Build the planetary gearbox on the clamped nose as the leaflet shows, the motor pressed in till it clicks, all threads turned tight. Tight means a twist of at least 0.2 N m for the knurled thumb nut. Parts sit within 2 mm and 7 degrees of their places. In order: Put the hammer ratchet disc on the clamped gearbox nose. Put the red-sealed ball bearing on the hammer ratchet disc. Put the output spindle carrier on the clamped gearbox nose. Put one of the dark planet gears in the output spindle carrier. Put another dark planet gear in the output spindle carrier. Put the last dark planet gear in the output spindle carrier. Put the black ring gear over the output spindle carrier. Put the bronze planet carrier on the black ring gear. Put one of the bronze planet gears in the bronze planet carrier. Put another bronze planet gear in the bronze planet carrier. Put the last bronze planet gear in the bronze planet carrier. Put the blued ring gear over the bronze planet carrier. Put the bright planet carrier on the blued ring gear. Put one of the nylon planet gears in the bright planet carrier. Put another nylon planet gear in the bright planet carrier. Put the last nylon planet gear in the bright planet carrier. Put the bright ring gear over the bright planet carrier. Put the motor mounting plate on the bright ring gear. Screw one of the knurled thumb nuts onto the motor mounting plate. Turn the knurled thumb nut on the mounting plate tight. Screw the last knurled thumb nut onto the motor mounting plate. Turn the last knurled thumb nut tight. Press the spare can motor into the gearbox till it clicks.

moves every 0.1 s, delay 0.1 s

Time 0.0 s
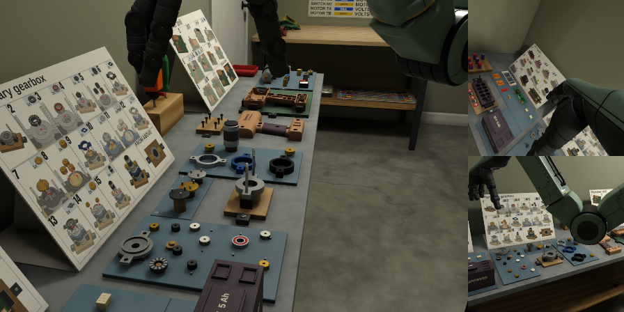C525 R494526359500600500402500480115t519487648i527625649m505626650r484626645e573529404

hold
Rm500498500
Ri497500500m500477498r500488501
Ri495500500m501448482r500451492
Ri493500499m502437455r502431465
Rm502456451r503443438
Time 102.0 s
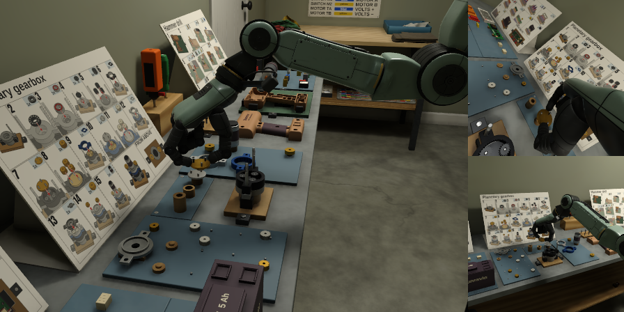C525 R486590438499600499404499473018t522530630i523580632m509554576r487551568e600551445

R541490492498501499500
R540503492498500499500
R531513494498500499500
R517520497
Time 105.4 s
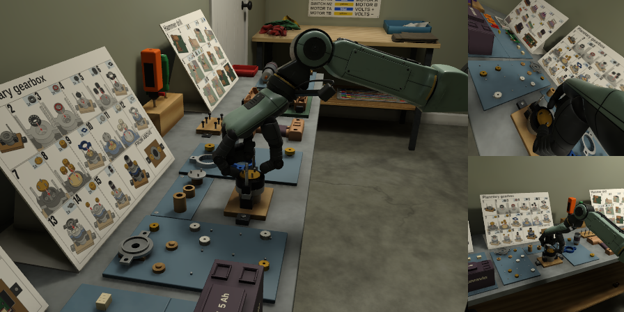C525 R507596434500600495404499474024t522526629i522586631m508552586r487548577e619555443

Rm500501503r500500502
hold
Rm500500501r500500501
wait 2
R500484497t500504500i500496500
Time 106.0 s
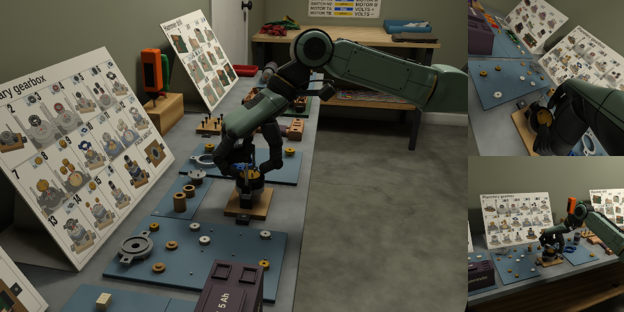C525 R507596434500600495404499474024t522527629i522586631m508552589r487548580e619555443

R501470492500499500500t500505500i501495500
R502476474500497501500i501495500
R504491455501495501500i501495500
R505503447501494501500t500502500i500496500
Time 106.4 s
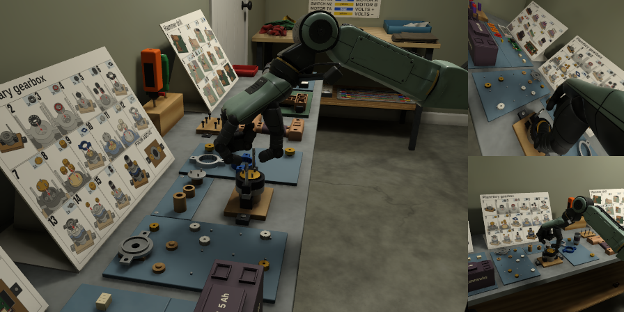C525 R507587423499600496405498470016t522531629i523580631m508552589r487548580e617555442

R504511446500494502500t500502500i500497500
R504516448500494502500t500503500
R504518449500494502500t500499499i500499499
R504520449500494502500t500502499i501496499m500500499r500500499
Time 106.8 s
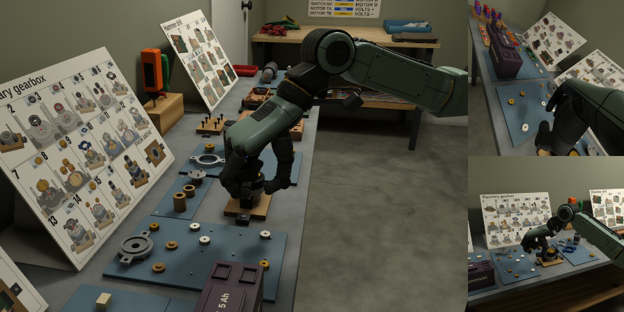C525 R509593400497600498408496461012t522534629i523577631m508552589r487548580e618555439

R504523452500494502500t500502500i500499500m500500501r500501500
R503522462499495502500t500502500i500498500m500500499
R502518473499497501500i500502500m500500501r500500501
R501511487
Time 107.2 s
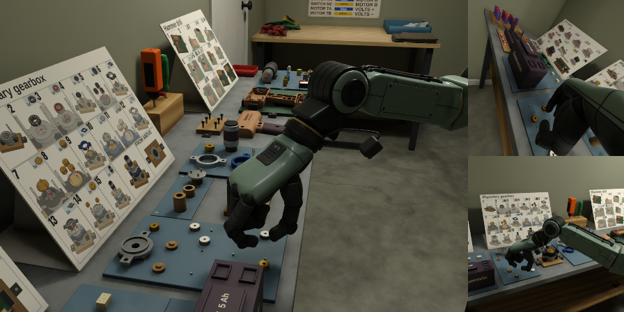C525 R510602382495600498411495455009t522536628i524576630m508552589r487549580e616555436

R501504497499499501500
hold
R500499500
hold
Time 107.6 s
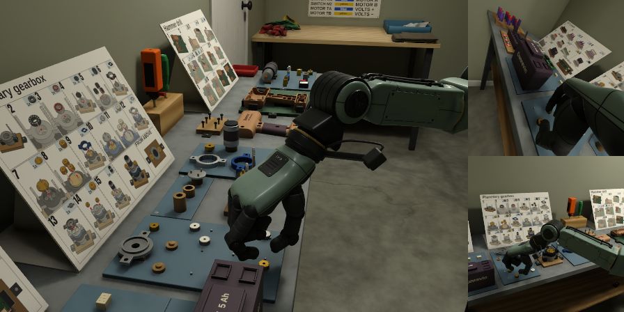C525 R510603381494600497411494454010t522536628i524577630m508552590r487548580e616555436

hold
R500507500
R500513500
R500513500
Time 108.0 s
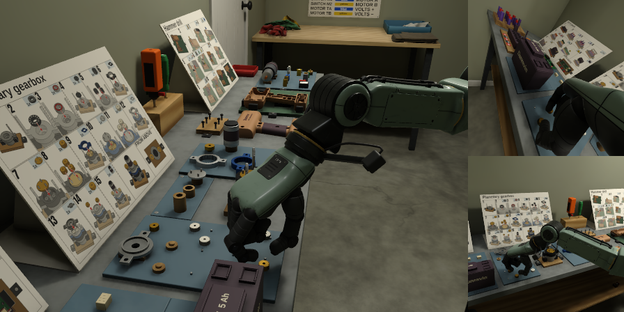C525 R510605381494600497411494454010t522536628i524577630m508552590r487548580e616555436

R500510500
R500506500
R500502500
hold
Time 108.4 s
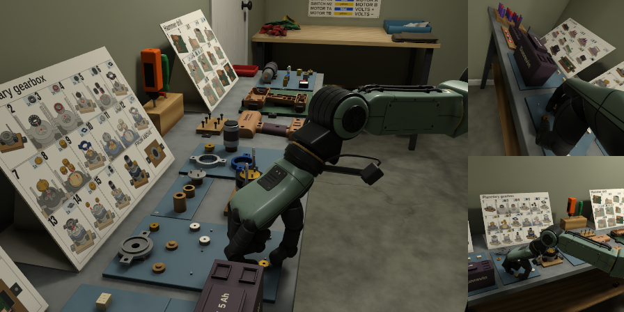C525 R510609381494600497411494454010t522536628i524577630m508552590r487548580e616555436

hold
Rt500503500i500497500
Rt500505500i500496500
Ri500496500
Ri500495500
hold
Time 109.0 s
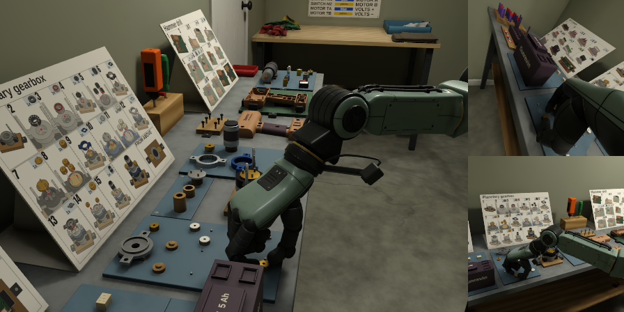C525 R510609381494600497411494454004t522540628i524574630m508552590r487548580e616555436

Ri501495500
Rt500502500i501495500
Rt500499500i500498500
Rt500501499i500499499m500500499r500500499
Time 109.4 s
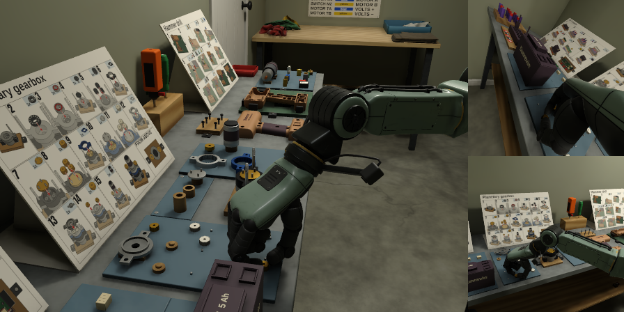C525 R510608381494600497411493454001t522540629i525569631m508552590r487548580e616555436

Rt500503498i500498498m500499496r500500496
R500495500
R500485500t501505499i501496499m500500496r500500496
R500484500m500500496r500500497
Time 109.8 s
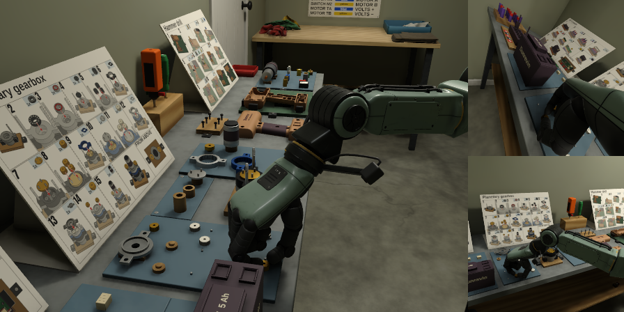C525 R510607381494600497411494454000t522540628i524569630m508551586r487548576e616555436

R500492500i501496498m500500496r500500497
R500498500i500495497m500500496r500500497
Rm500500496r500501497
Rm500500496r500501497
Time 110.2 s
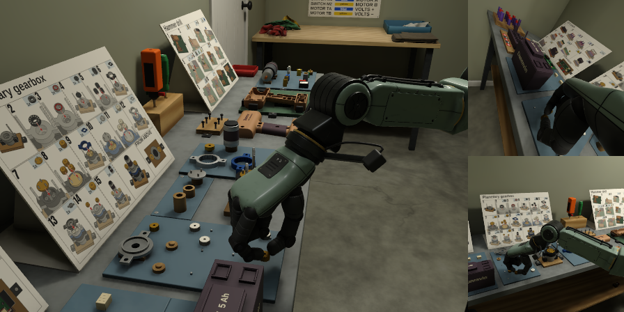C525 R510603381494600497411493454000t522541629i524568631m508552581r487549572e616555436

R500495506t501505497r500501497
R499485517500499500500m500501498r500501497
R499477529500497499500
R499475537500496499500m500502498r499502499
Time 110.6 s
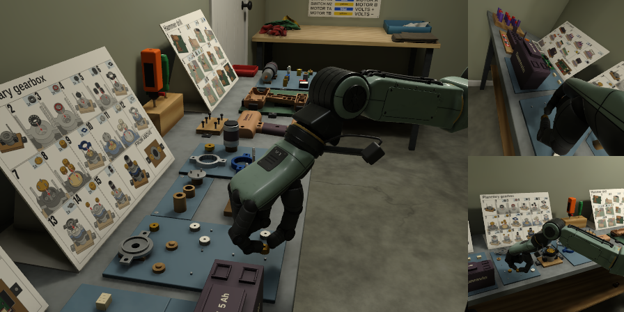C525 R510599386494600497412493453001t523541629i524568631m508552577r487550568e617555438

R498477541501496500500
R498478543501496500500
R499480544501496499500
R499482545501496499500
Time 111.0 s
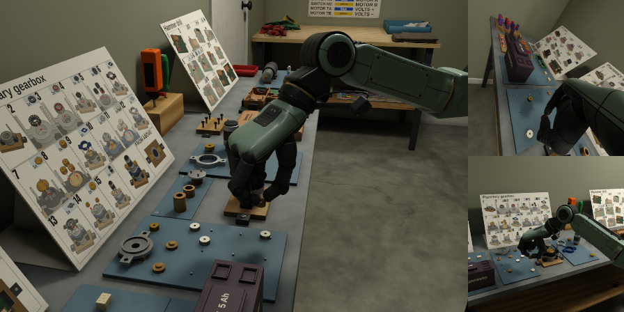C525 R509589404494600497415493448002t523541629i524568631m508554576r486552568e618555440

R498484546501496500500
R498487547500496499500
R498496545500496499500
R498508542501496499500
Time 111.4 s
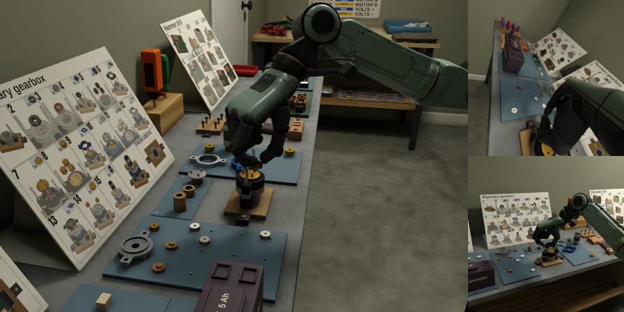C525 R509583422494600496418493443002t523541629i524568631m508554576r486552568e616555443

R499517531
R499521516501499500500
R500517505
R501508500
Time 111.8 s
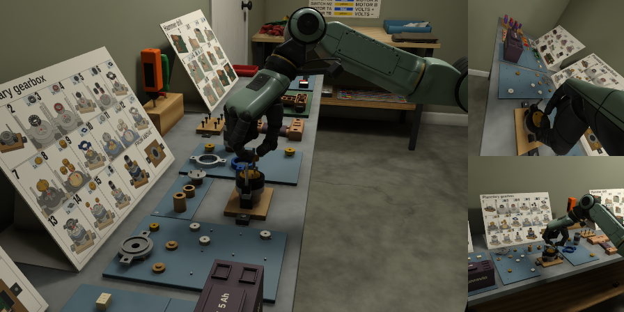C525 R509590436495600497420494440002t523541629i524568631m508554576r486552568e615555445

hold
hold
hold
R499501500
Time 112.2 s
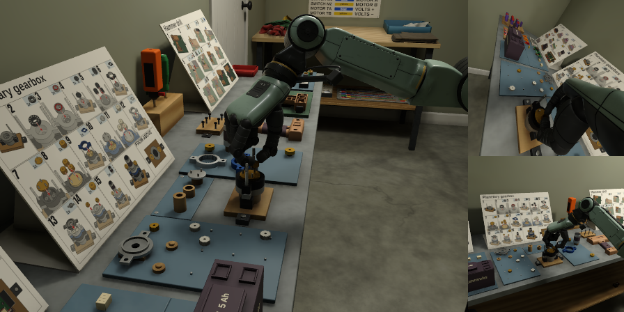C525 R509591435495600497420494440002t523541629i524568631m508554576r486552568e615555445

R498503500
R498504500
R499504500
hold
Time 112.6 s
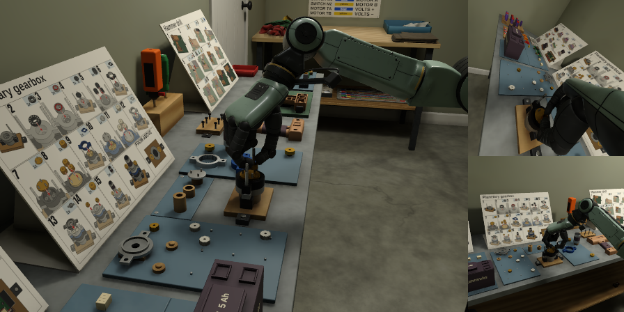C525 R508592435495600497420494440002t523540629i524568631m508554576r486552568e615555445

hold
R500498500
R500495500
hold
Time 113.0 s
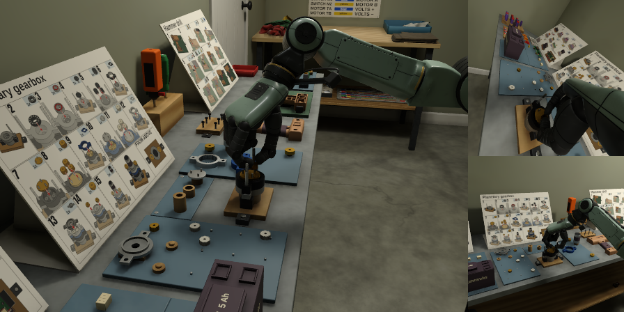C525 R508591435495600497420494440002t523540629i524568631m508554576r486552568e614555445

hold
hold
R501501500
R501502500
R501503500
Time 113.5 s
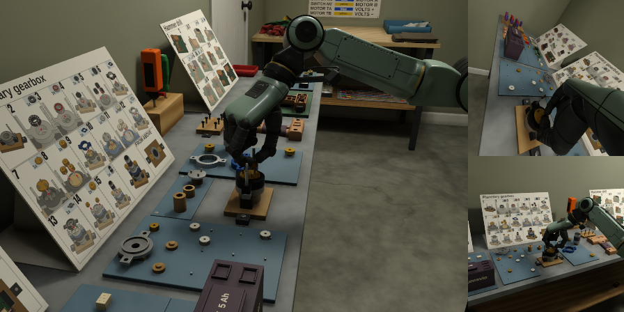C525 R508591435495600497420494440002t523540629i524568631m508554576r486552568e615555445

R501504500
hold
hold
hold
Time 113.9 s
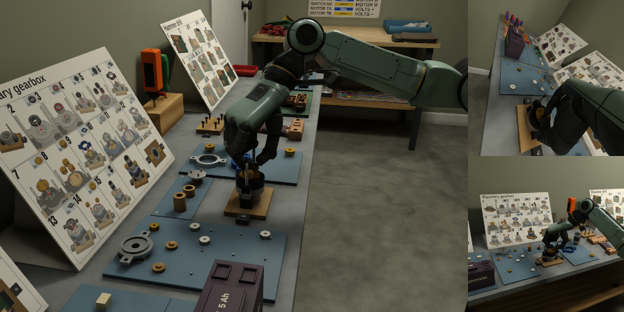C525 R508592435495600497420494440002t523540629i524568631m508554576r486552568e615555445

R500503499
R500505499
hold
hold
hold
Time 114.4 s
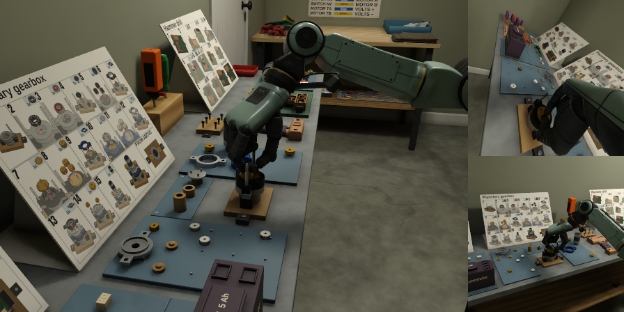C525 R508594435495600497420494440002t523540629i524568631m508554576r486552568e615555445

Rt500503499i500498499
Rt500500499i500499500
Rt500499500i500501500
hold
Rt500498500i500502500
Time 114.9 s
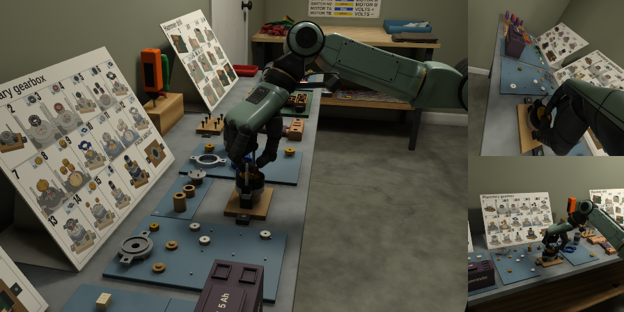C525 R508594435495600497420494440002t523540628i524569631m508554576r486552568e616555445

Rt500497500i499505500m500499506r500498505
Rt500499500m500499507r500499506
Rm500500507r500499506
Rt500501500m500500507r501499506
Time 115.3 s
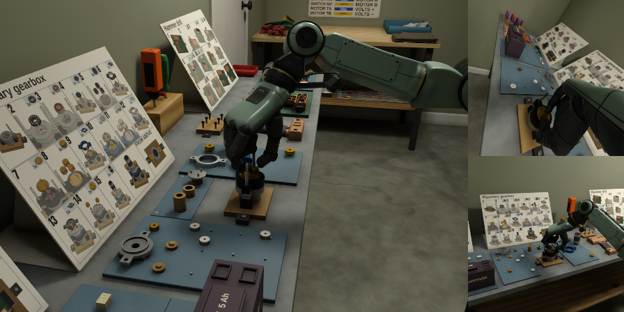C525 R508594435495600497420494440006t522538629i524574631m508553583r486550574e615555445

Rm500499506r501498505
Rr500499504
Rm500500502r500499502
hold
R500493500t500497500i500503499
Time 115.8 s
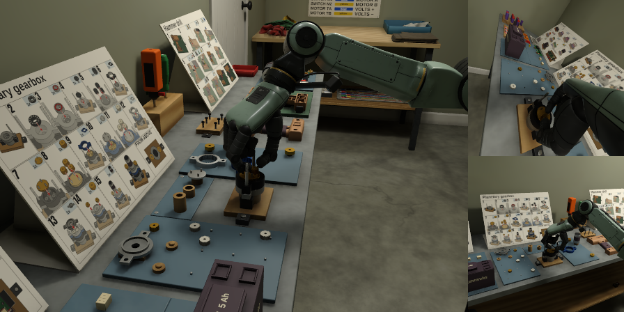C525 R508594435495600497420494440005t523539628i524574631m508552589r487548579e615555445

R500479499m500500501
R490475494500503500500i500502500
R474484484500507500500
R463495477500510499500
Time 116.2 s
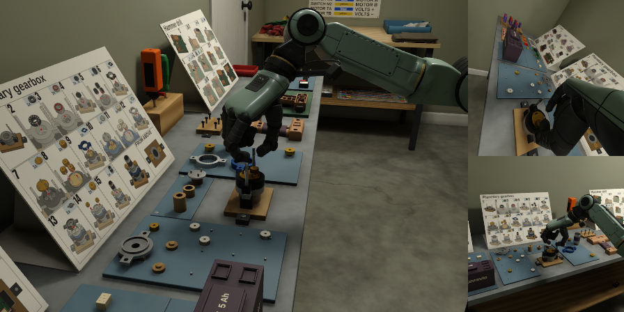C525 R505586433495600497418494443009t522536628i524577630m508552590r487548580e610554445

R459502475500511500500
R459506474499511501500
R460509475499512501500
R461512475500512501500
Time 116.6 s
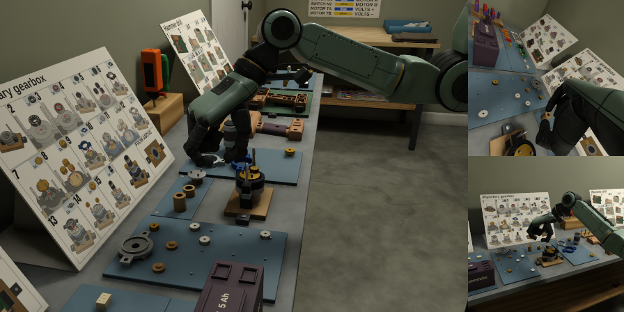C525 R487587422495600498410495457009t522536628i524577631m508552590r487548580e597550442

R462515475500511501500
R463519476500510501500
R464523478500510501500
R472524482500508502500
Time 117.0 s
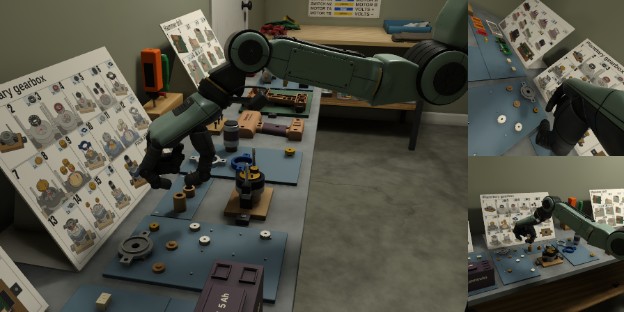C525 R471595412496600499404496472009t522536628i524577631m508552590r487548580e584545436

R482523489500505502500
R492517495500503502500
hold
R500502500
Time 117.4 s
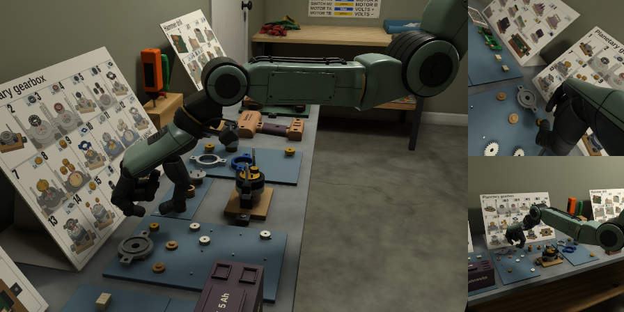C525 R463603408495600499402494479009t522536628i524577631m508552590r487548580e580542434

hold
R500500500500500500500
R500500500
R500504500
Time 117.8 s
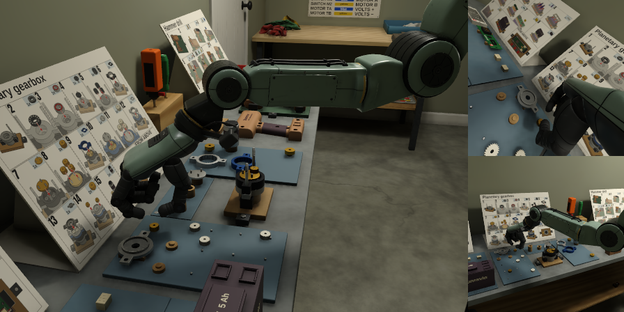C525 R464603408494600499402494479009t522536628i524577631m508552590r487548580e580542434

R500510500
R500513500
R500512501
R500508501
